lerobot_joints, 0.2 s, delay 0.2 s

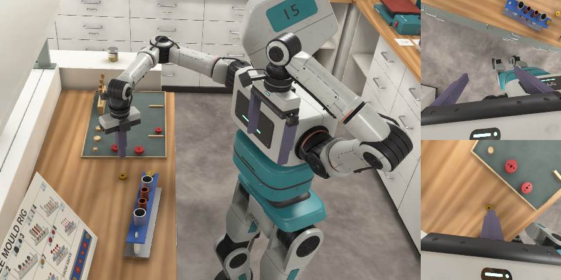R joints 95 58 -96 102 -88 88 -54, 460 -303 108, 0 -1 -100, -99 -13 0, 0. L joints 161 47 -104 104 -32 114 -115, 252 215 455, 0 0 -100, 0 -100 0, 128. Torso joints 399. Base. Camera 870 970 1169, -41 -69 -60, -88 47 7
{"right_j1.pos": 95.1, "right_j2.pos": 58.1, "right_j3.pos": -95.9, "right_j4.pos": 102.0, "right_j5.pos": -88.0, "right_j6.pos": 88.2, "right_j7.pos": -53.6, "right_grip.pos": 0, "left_j1.pos": 161.3, "left_j2.pos": 46.5, "left_j3.pos": -104.5, "left_j4.pos": 104.5, "left_j5.pos": -31.8, "left_j6.pos": 113.7, "left_j7.pos": -115.4, "left_grip.pos": 100, "t1.pos": 398.6, "forward.pos": 0.0, "left.pos": 0.0, "turn_left.pos": 0.0}

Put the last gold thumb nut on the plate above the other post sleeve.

{"right_j1.pos": 91.7, "right_j2.pos": 56.3, "right_j3.pos": -96.9, "right_j4.pos": 101.0, "right_j5.pos": -90.3, "right_j6.pos": 84.8, "right_j7.pos": -36.3, "right_grip.pos": 31, "left_j1.pos": 161.2, "left_j2.pos": 46.5, "left_j3.pos": -104.5, "left_j4.pos": 104.5, "left_j5.pos": -31.8, "left_j6.pos": 113.7, "left_j7.pos": -115.3, "left_grip.pos": 100, "t1.pos": 398.6, "forward.pos": 0.0, "left.pos": 0.0, "turn_left.pos": 0.0}
